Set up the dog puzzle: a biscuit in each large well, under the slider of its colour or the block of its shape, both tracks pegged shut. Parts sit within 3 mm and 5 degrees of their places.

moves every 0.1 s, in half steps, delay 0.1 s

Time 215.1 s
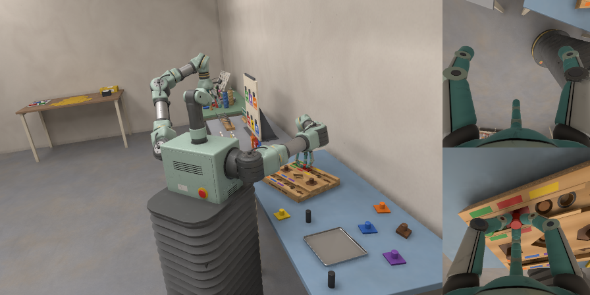C521 R594692637500600500463500407016t500484646i513508646m486508646e588625567 L472608688500600500581500441142t500582647i571459647m429459647e416571650

Rt500498500i501501500m499501500
Rt500497500i502501500m498501500
Rt500497500i503502500m497501500
Rt500493500i507504500m493503500
Rm494503500
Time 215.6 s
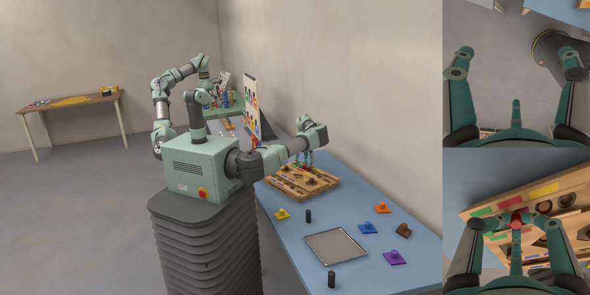C521 R594692637500600500463500407026t500479646i517510646m482511647e588625567 L472608688500600500581500441142t500582647i571459647m429459647e416571650

hold
hold
hold
Ri501500500
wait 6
R498476496t500495500i504502500m496502500
R499452494
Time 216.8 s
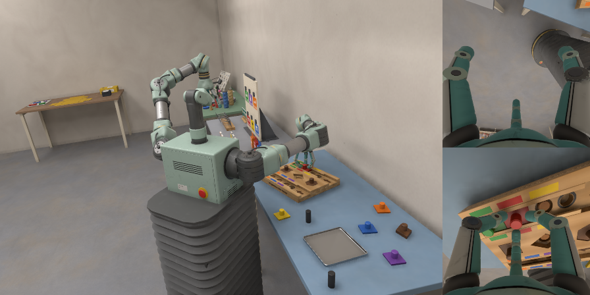C521 R594692637500600500463500407036t500474646i523513647m477513647e588624567 L472608688500600500581500441142t500582647i571459647m429459647e416571650

R505424484500510500500m497502500
R514414470500518500500
R529418444500526500500
R544434418500528500500
R555458398500528500500
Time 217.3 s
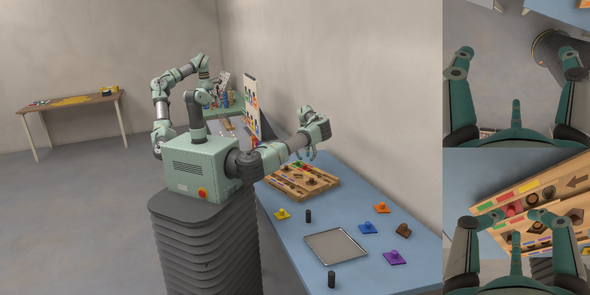C521 R597676631500600500453500412045t500470646i526515647m474515647e592614558 L472608688500600500581500441142t500582647i571459647m429459647e416571650

R561476390499526502500
R562490389499526502500
R562496389499528502500
R560498389500528500500
R560498389500528500500
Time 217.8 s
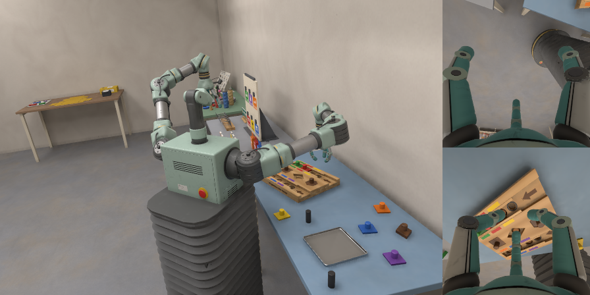C521 R611672606500600500435500424045t500470646i526515647m474515647e601613534 L472608687500600500581500441142t500582647i571459647m429459647e416571650

R560498389498526499500
R561498387498526499500
R561496387500526500500
R560496389500528500500
R560498389500528500500
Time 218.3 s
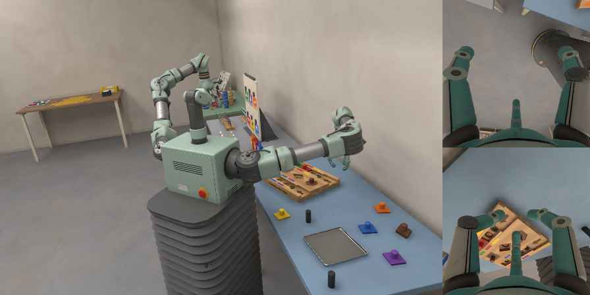C521 R626672581500600500420500440045t500470646i526515647m474515647e603615512 L472608687500600500581500441142t500582647i571459647m429459647e416571650

R561498390498528499500
R561498390498526499500
R558500391500526500500
R556508391500526500500
R553522394500528500500
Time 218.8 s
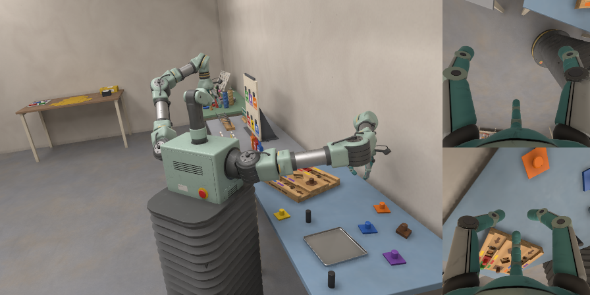C521 R640673556500600501409500458045t500470646i526515647m474515647e601618495 L472608687500600500581500441142t500582647i571459647m429459647e416571650

R543550407498528499500
R532572424498528499500
R524580450498526499500
R518572474500526500500
R511546493
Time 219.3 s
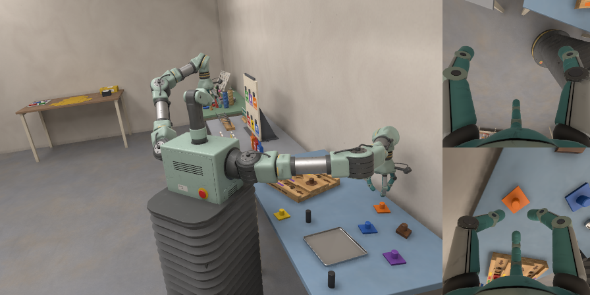C521 R649687538500600500402500479045t500470646i526515647m474515647e599624488 L473608687500600500581500441142t500582647i571459647m429459647e416571650

R503520500500508500500
hold
hold
hold
hold
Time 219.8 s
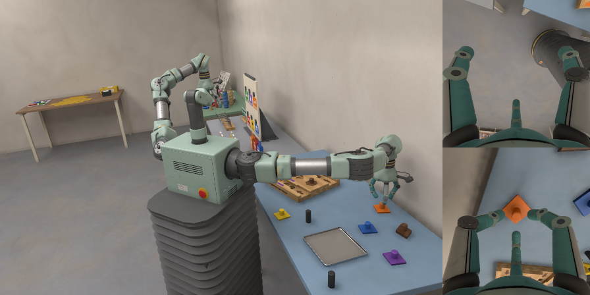C521 R650691538500600500401499485045t500470646i526515647m474515647e600625489 L472608687500600500581500441142t500582647i571459647m429459647e416571650

R497494500
R496494502
hold
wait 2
R494518501t500504500i496498500m504498500
R494538501
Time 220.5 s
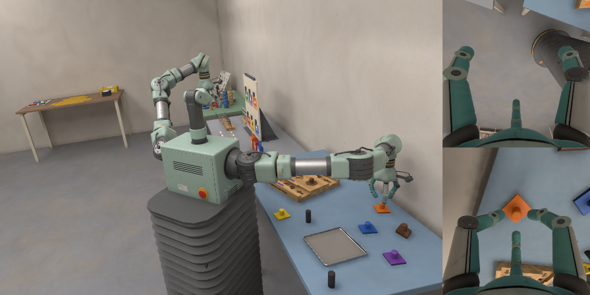C521 R650691538500600500401500485045t500470646i526515647m474515647e600625489 L472608687500600500581500441142t500582647i571459647m429459647e416571650

R494542501t500505500i496498500m504497500
R497526500t500505500i496498500m504497500
R497510500t500504500i496498500m504497500
R497502498t500504500i496498500m505498500
Rt500504500i496497500m505498500
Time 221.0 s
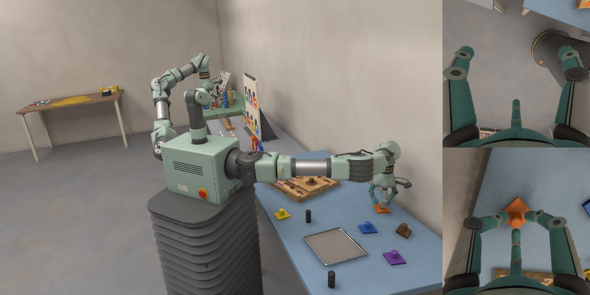C521 R650698538499600500401499484030t500477646i520512647m480511647e600627490 L473608687500600500581500441142t500582647i571459647m429459647e416571650

Rt500504500i496497500m505498500
Rt500504500i496497500m505497500
Rt500504500i495498500m505497500
Rt500505500i495498500m502498500
Rt500502499i496498498m504497498
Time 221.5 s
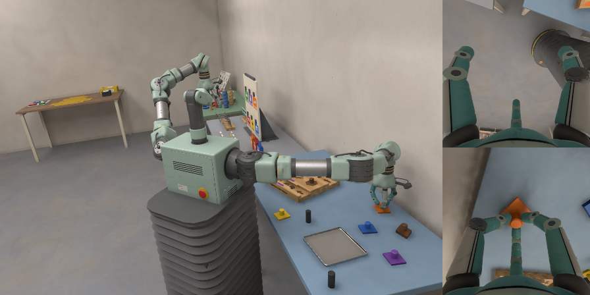C521 R650698538500600500401500484019t500482647i515509647m485509647e600628489 L472608687500600500581500441142t500582647i571459647m429459647e416571650

Rt500506496i491495494m510494494
Rt500508496i489493494m512493493
Rt500508496i490494495
R497492500
R497478500i490495495
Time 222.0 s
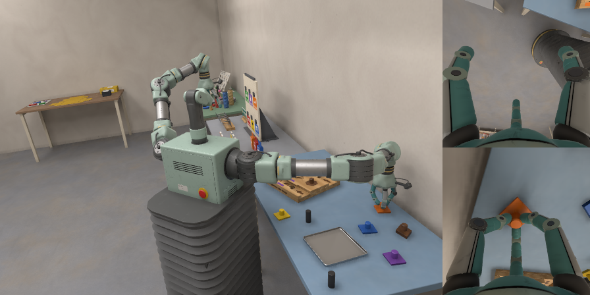C521 R650698538500600500401500485017t500483646i514508646m486508646e600627489 L473608687500600500581500441142t500582647i571459647m429459647e416571650

R493460502
R477440510500492500500
R457430522500486503500
R432438538500480503500
R412456550500478503500
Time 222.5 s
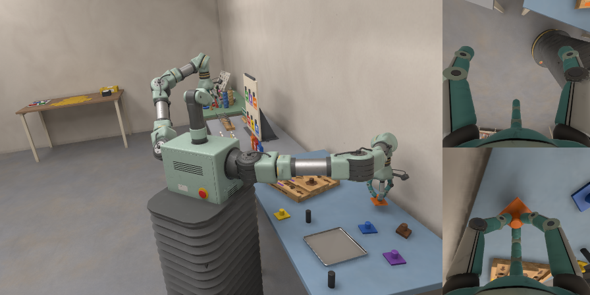C521 R645688541499600500402499479017t500483646i514508646m486508646e599625488 L472608687500600500581500441142t500582647i571459647m429459647e416571650

R397476559500478503500e499486502
R392488560499478504500
R390494561499478504500t500509496i489494494m512493493
R390496561499478504500t500508497i490495495m510494495
R390496561501478506500
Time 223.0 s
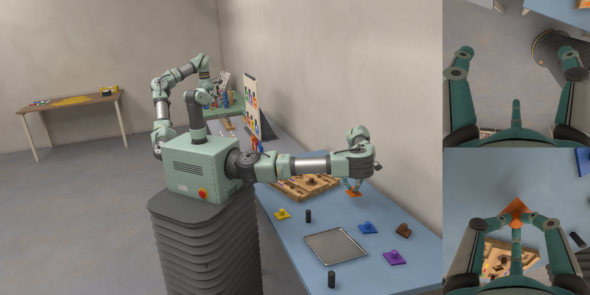C521 R620684556497600499408497461017t500483646i514508646m486508646e600622489 L472608687500600500581500441142t500582647i571459647m429459647e416571650

R390496561501478506500
R392496560499478504500
R393498561499478504500
R393498561499478504500
R392498563499480504500e511488580
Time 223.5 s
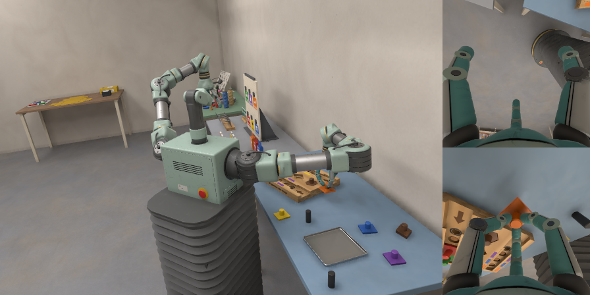C521 R596684570494600498417493445017t500483646i514508646m486508647e602621501 L472608687500600500581500441142t500582647i571459647m429459647e416571650

R392498563499480504500
R394502559499478504500
R409508551499478504500
R429512538500480503500
R457510522500486503500
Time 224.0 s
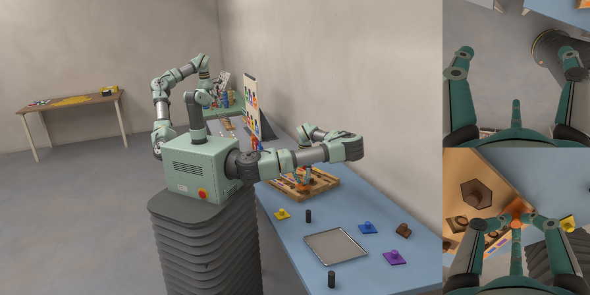C521 R574686583492600495427491432017t500483646i514508646m486508647e603620519 L472608688500600500581500441142t500582647i571459647m429459647e416571650

hold
hold
hold
hold
Ri491494495m510493494
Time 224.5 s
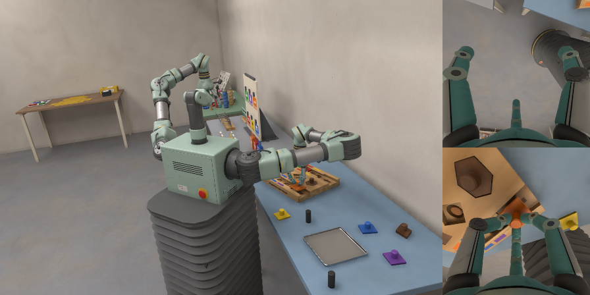C521 R572687584491599495429490430017t500483646i514508646m486508647e603621522 L472608687500600500581500441142t500582647i571459647m429459647e416571650

hold
hold
R501498498
hold
hold
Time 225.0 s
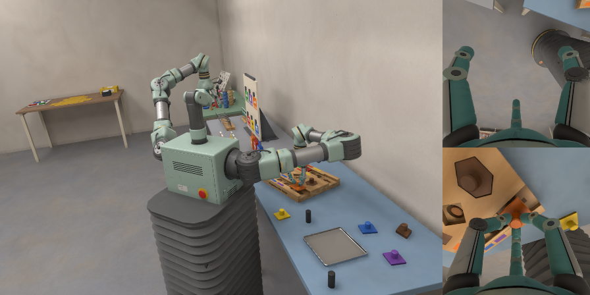C521 R572687584491599495429490430017t500483646i514507646m486508646e603621521 L472608687500600500581500441142t500582647i571459647m429459647e416571650

hold
R498500499
R498502496500502500500
R498506496500504500500
R501508498
R504510501
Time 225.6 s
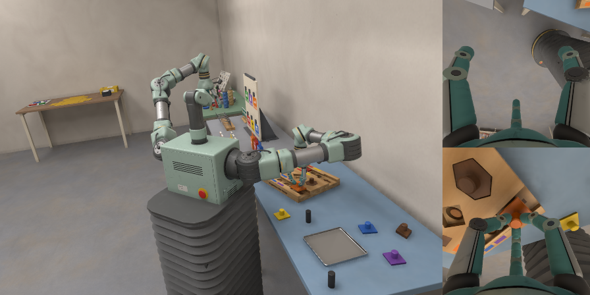C521 R572688583491599495428490431017t500483646i514507646m486508646e603621521 L472608687500600500581500441142t500582647i571459647m429459647e416571650

R503510500501500498500
R498510499503500492500
R492510497506500487500
R492510497507500488500
R492510497506500489500
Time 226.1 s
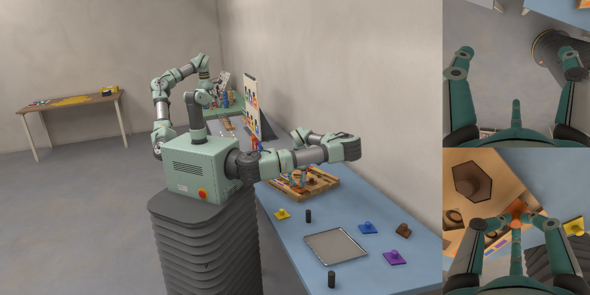C521 R572691584497600498428496431017t500483646i514507646m486508646e603623521 L472608687500600500581500441142t500582647i571459647m429459647e416571650

R495510496505500494500
hold
R498500499501500498500
R498498503
R494498508
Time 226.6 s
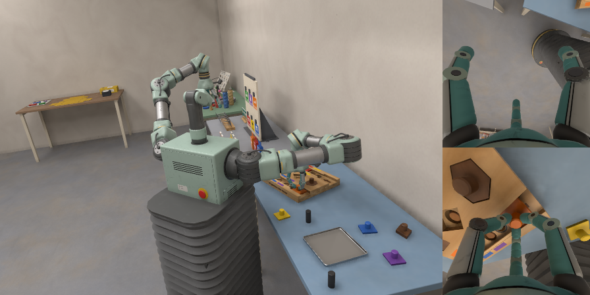C521 R572692583500600500428500431017t500483646i514507646m486508646e603623521 L472608687500600500581500441142t500582647i571459647m429459647e416571650

R493498509
R493498509
R495498506
Rt500509496
Rm509493495
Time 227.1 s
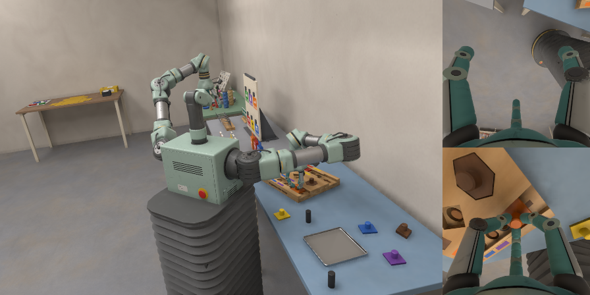C521 R571692586500600500427500431017t500483646i514508646m486508646e603623524 L472608687500600500581500441142t500582647i571459647m429459647e416571650

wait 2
R491498511
R485498526
R474498546
R466498560
R461498569
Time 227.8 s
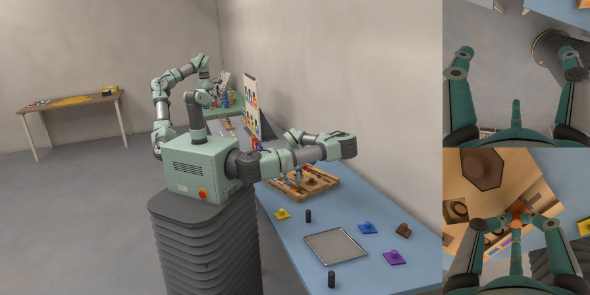C521 R567692593500600500428500431017t500483646i514508646m486508646e602624532 L472608687500600500581500441142t500582647i571459647m429459647e416571650

R461498571
R461498571
R460498570
R460498570
R463498570
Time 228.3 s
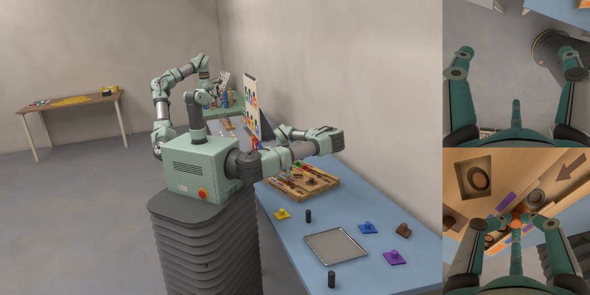C521 R558692609500600500427500431017t500483646i514508646m486508646e596624551 L472608688500600500581500441142t500582647i571459647m429459647e416571650

R463498570
R463498570
R461498569
R464498566
R472498549
